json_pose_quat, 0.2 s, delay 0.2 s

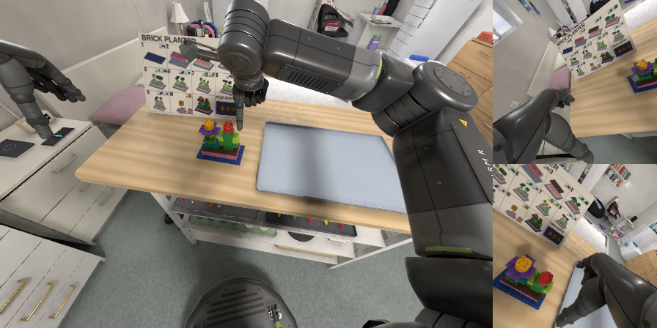R 562 -98 182, 1 0 -100, 93 -37 1, 69, tips 15 -11 123, 15 103 125, 6 44 74, -10 40 65, -22 39 59. L 496 260 262, 0 -1 -100, -100 0 0, 96, tips 15 12 123, 21 -106 124, 4 -106 125, -13 -107 122, -28 -104 102. Base. Head -11 40. Camera 165 -16 448, 62 -15 -77, -20 -98 4
{"right": {"position": [0.562, -0.098, 0.182], "rotation": [0.002, 0.829, 0.560, 0.003], "gripper": 0.069, "thumb": [0.015, -0.011, 0.123], "index": [0.015, 0.103, 0.125], "middle": [0.006, 0.044, 0.074], "ring": [-0.010, 0.040, 0.065], "little": [-0.022, 0.039, 0.059]}, "left": {"position": [0.496, 0.260, 0.262], "rotation": [0.003, 0.707, -0.707, 0.002], "gripper": 0.096, "thumb": [0.015, 0.012, 0.123], "index": [0.021, -0.106, 0.124], "middle": [0.004, -0.106, 0.125], "ring": [-0.013, -0.107, 0.122], "little": [-0.028, -0.104, 0.102]}, "base": [0.000, 0.000, 0.000], "head": [-0.201, 0.701]}

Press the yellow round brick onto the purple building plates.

{"right": {"position": [0.541, -0.147, 0.172], "rotation": [0.001, 0.829, 0.560, 0.000], "gripper": 0.070, "thumb": [0.015, -0.012, 0.123], "index": [0.015, 0.106, 0.123], "little": [-0.021, 0.039, 0.059]}, "left": {"position": [0.497, 0.260, 0.262]}, "head": [-0.198, 0.701]}
